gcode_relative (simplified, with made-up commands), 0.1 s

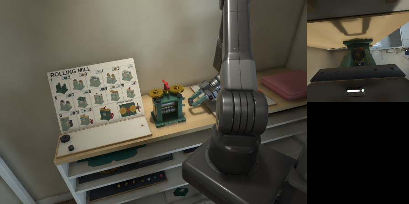R 379 -228 63, 42 75 -50, -87 49 1, 39. Camera -110 457 629, 63 -55 -55, -70 -71 -9

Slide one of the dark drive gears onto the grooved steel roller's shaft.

G91 G1 X-0.1 Y-0.4 Z-1.1 A0.1 B-0.2 C0.1 S0.3
